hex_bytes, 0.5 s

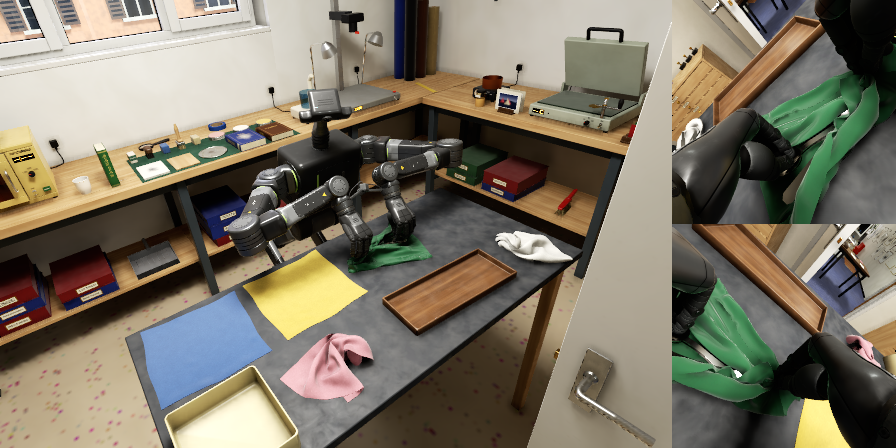R 27 776 1031, 0 100 0, 59 0 -81, 0, tips 14 45 125, 22 51 126, 4 47 125, -13 47 122, -28 49 109. L 150 797 1127, 0 100 1, -43 -1 90, 0, tips 14 -42 124, 21 -51 125, 4 -50 125, -13 -51 122, -28 -53 109. Base. Camera 823, -4 54 84, 100 8 0

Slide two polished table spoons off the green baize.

800800800800800800FFF80080080080080080080080080080080080080080080074C8057FE800800800FFF800800800800800800800800800800800800800800800800800800
